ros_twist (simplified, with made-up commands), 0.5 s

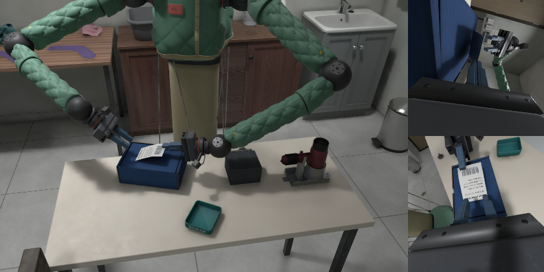R 646 -167 149, 6 78 -62, 100 -8 0, 30. L 630 -28 124, -7 -99 -14, -1 -14 99, 0. Base. Camera 1678 205 964, -80 -7 -60, -9 100 0

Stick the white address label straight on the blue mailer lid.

right_twist: {linear: {x: -0.005, y: 0.069, z: -0.061}, angular: {x: 0.00, y: 0.00, z: 0.00}}
right_gripper: {position: 0.030}
left_twist: {linear: {x: 0.004, y: 0.013, z: -0.038}, angular: {x: 0.00, y: -0.01, z: 0.00}}
left_gripper: {position: 0.000}
cmd_vel: {linear: {x: 0.000, y: 0.000}, angular: {z: 0.000}}
